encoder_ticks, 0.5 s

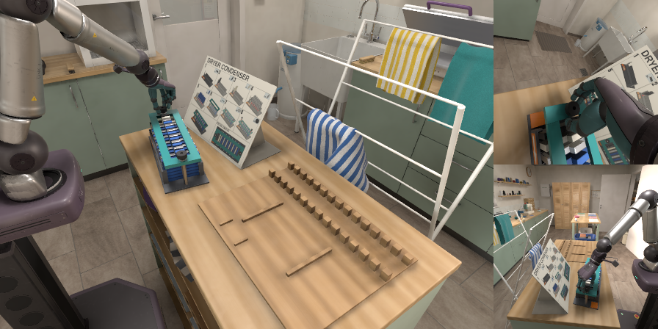R joints -9 21 26 108 -3 17 -12, 466 291 128, 0 -2 -100, 70 72 -2, 39, tips 15 20 124, 24 73 126, 6 73 125, -10 40 66, -21 39 59. Torso joints 727. Base. Camera 285 -803 639, 36 72 -59, 90 -44 0
1945,2290,2346,3280,2010,2244,1906,39,15,20,124,24,73,126,6,73,125,-10,40,66,-21,39,59,727,0,0,2048

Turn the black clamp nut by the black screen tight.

2204,2545,2673,3064,2058,2626,1194,39,15,20,124,24,74,125,6,74,125,-10,40,66,-21,39,60,727,0,0,2048
